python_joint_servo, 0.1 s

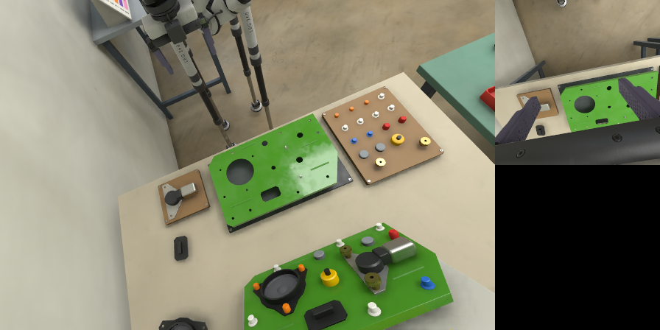R joints -50 116 51 119 47 107 95, 519 -111 319, 0 0 -100, 0 100 0, 110. Torso joints 629. Base. Camera 1048 -80 705, -44 -2 -90, 37 91 -20
arm.servo_j([-0.869, 2.017, 0.888, 2.075, 0.821, 1.864, 1.659])
arm.gripper.move(0.110)
torso.move(0.629)
base.move(0.000, 0.000, 0.000)

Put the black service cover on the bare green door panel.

arm.servo_j([-0.867, 2.018, 0.890, 2.074, 0.821, 1.863, 1.658])
base.move(0.044, -0.029, 0.000)
